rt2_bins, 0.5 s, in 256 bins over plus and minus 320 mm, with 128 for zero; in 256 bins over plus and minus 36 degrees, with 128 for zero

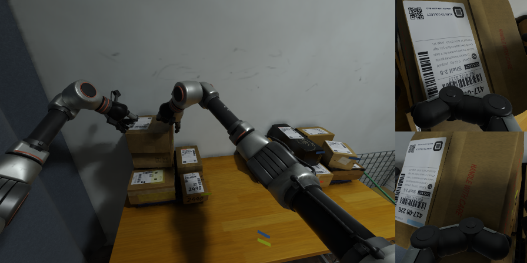R 820 37 337, 59 44 -68, 21 -89 -40, 32, tips 0 24 98, 23 74 146, 0 74 146, -23 74 146. L 829 137 337, 47 -56 -68, -41 -83 39, 32, tips 0 -24 98, 23 -74 146, 0 -74 146, -23 -74 146. Base. Camera 141 -14 636, 88 -14 -46, -15 -99 0

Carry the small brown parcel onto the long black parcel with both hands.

0 108 126 151 132 128 127 191 128 128 128 128 128 128 128 128 128 128 128 128 105 126 153 125 131 123 190 128 128 128 128 128 128 128 128 128 128 128 128 128 128 128
